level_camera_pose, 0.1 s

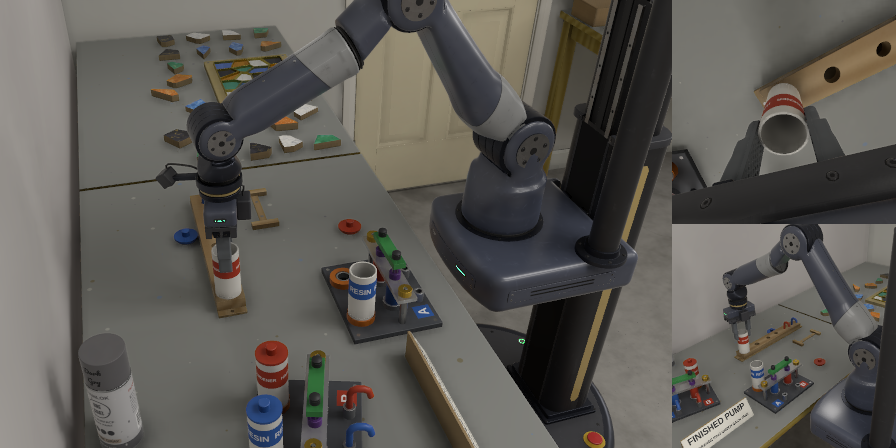R -164 707 919, 0 100 0, -10 0 99, 41. Base. Camera 808, 1 57 82, 100 -2 0
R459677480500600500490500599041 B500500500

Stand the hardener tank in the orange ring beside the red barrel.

R459675480500600500490500599032
